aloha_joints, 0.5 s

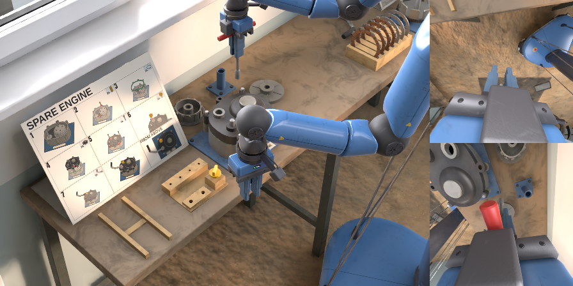R joints -6 29 74 2 -105 -45, 593 -155 205, -5 3 -100, 78 -62 -5, 10. L joints 21 6 104 0 -110 -69, 441 355 187, 0 0 -100, -74 -67 0, 19. Torso joints 830. Base. Camera 245 1430 1402, 18 -70 -70, -97 -25 0
[0.367, 0.107, 1.809, -0.002, -1.917, -1.200, 0.20, -0.102, 0.503, 1.290, 0.037, -1.834, -0.787, 0.10, 0.830, 0.000, 0.000, 0.000]

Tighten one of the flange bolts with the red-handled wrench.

[0.368, 0.106, 1.809, -0.002, -1.916, -1.200, 0.20, -0.171, 0.466, 1.371, -0.004, -1.870, -1.770, 0.00, 0.830, 0.000, 0.000, 0.000]
